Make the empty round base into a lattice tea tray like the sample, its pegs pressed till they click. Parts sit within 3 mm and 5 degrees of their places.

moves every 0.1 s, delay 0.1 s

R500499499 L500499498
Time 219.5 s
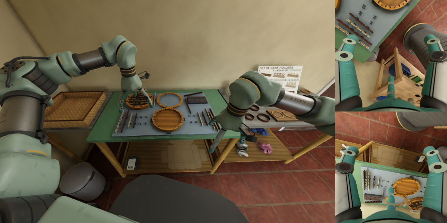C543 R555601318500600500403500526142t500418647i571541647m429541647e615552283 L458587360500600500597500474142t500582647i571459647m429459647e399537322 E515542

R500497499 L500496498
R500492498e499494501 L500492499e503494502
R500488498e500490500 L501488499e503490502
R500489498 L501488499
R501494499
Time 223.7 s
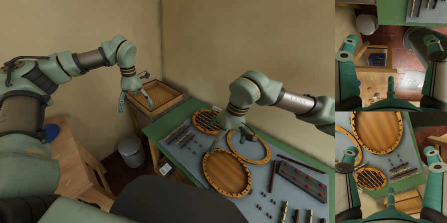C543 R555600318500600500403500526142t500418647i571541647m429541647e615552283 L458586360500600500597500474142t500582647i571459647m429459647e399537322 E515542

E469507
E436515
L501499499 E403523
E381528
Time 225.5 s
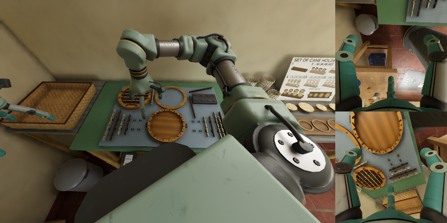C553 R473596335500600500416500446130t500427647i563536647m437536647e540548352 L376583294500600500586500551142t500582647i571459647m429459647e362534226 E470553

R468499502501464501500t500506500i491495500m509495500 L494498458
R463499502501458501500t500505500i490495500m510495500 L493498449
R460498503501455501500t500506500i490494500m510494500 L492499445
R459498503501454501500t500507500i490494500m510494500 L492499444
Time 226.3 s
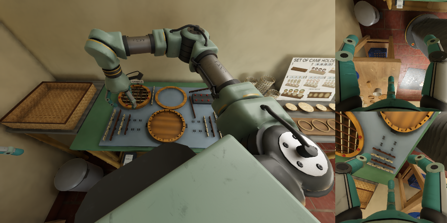C553 R448597337499600501495501400082t500445647i540523647m460523647e520541349 L371583262500600500586500551142t500582647i571459647m429459647e360537196 E470553

R459532504502453501500t500508500i489494500m511494500 L497498469
R459538505502453501500t500511500i489494500m511494500 L498499481
R459541505502453501500t500512500i489494500m511494500
R460542505502453501500t500512500i489494500m511494500 L501499497
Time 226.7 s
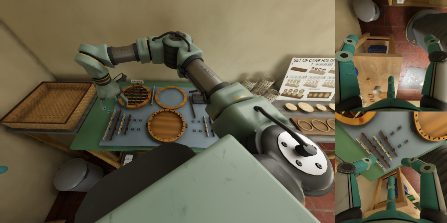C553 R434608339498600502548502412055t500457647i527516647m473516647e507543345 L369583252500600500586500551142t500582647i571459647m429459647e362540185 E470553

R460542504502453501500t500512500i495497500m505497500
R460542503502453501500t500513500i495497500m505497500
R460542503503453501500t500513500
R461542503503455501500t500503499i494496498m506496498
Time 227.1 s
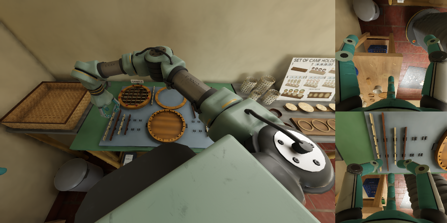C553 R419623341497600502586503450032t500473647i519511647m481511647e493551338 L369583252500600500586500551142t500582647i571459647m429459647e362540184 E470553

R467542503503461501500t500509496i485491493m515491493
R474542502502469501500t500503499i496498498m504498498
R484541501502479501500t500509497i493496496m507496496
R493538500t500498502i508505503m492505503
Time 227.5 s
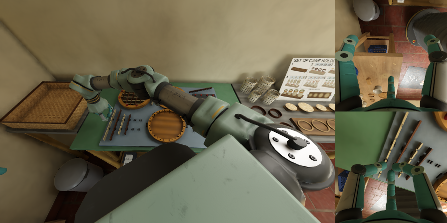C553 R408637342496600502599504491012t500481645i510506643m490506643e480561326 L369583252500600500586500551142t500582647i571459647m429459647e362540184 E470553

R499528499t500498502i507504503m493504503
R502518499
R502508499
R503503498500500500500
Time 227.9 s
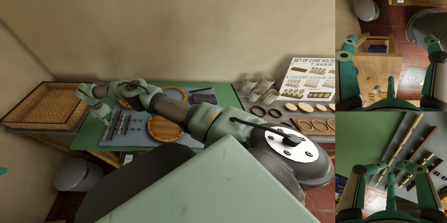C553 R406647342495600503600505497023t500480646i516510646m484510646e475569319 L369583252500600500586500551142t500582647i571459647m429459647e362540184 E470553

hold
R503498499
R503498499
hold
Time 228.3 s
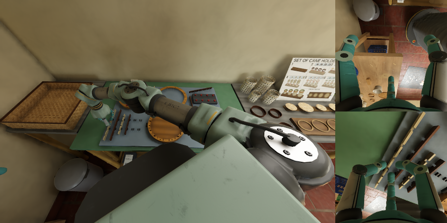C553 R406647342496600503600505497024t500479647i517510646m483510646e474570318 L369583252500600500586500551142t500582647i571459647m429459647e362540184 E470553

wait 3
L503497499
hold
L503497499
hold
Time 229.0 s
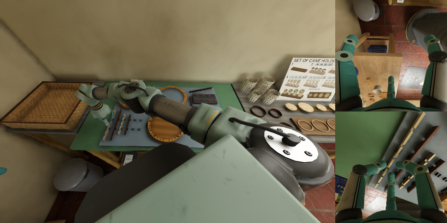C553 R406647342496600503600505497024t500479647i517510646m483510646e474570317 L370582252500600500586500551142t500582647i571459647m429459647e362540184 E470553

hold
R504500500501500501500t500502499i498499499m502499499
R505504500501500502500t500506498i494496498m506496498
R505510500t500502499i498499499m502499499
R505515499t500504499i495497498m505497498
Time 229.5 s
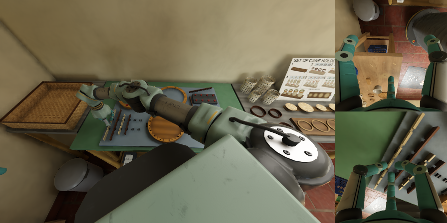C553 R407648343494600503600506497017t500483645i514508645m486508645e475570319 L370582252500600500586500551142t500582647i571459647m429459647e362540184 E470553

R503515499t500498501i502501501m498501501
R503511498t500502499i497498499m503498499
Rt500500501i501501502m499501502
R503501498t500502501i499500502m501499502
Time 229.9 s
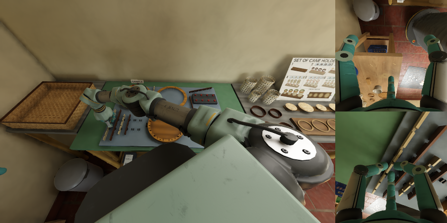C553 R407654343494600503600506497014t500484645i512507645m488507645e474573316 L370582252500600500586500551142t500582647i571459647m429459647e362540184 E470553

Rt500502502i499500502m501500502
Rt500504501i497498501m503498501
Rt500505500i496497500m505497500
Rt500506500i495497500m505497500
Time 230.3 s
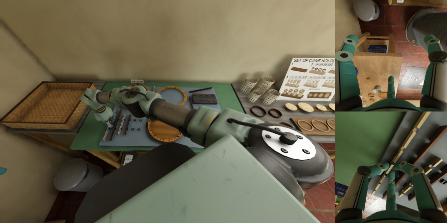C553 R407654343494600503600506497010t500487647i511507647m489507647e474574316 L370582252500600500586500551142t500582647i571459647m429459647e362540184 E470553

Rt500501499i497498499m506497499
Rt500500499i500499499m506496499
Rt500507497i493495496m506495496
Rt500514494i488492492m510492492
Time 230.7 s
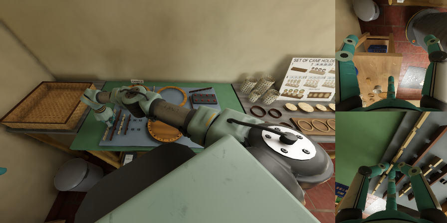C553 R407654343494600503600506497005t500487647i509506647m494505647e474574316 L370582252500600500586500551142t500582647i571459647m429459647e362540184 E470553

Rt500518491i482489488m515489488
R503497499m516489488
R503493499
R504488498
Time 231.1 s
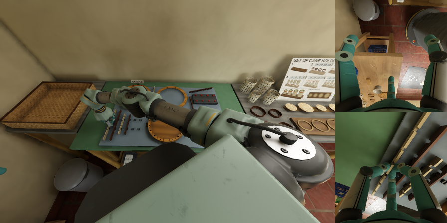C553 R407654343494600503600506497001t500489647i506505645m495505646e474574316 L370582252500600500586500551142t500582647i571459647m429459647e362540184 E470553

R508477498500502500500
R516469498500506500500
R530470498500513500500
R543478496499520500500e544484545
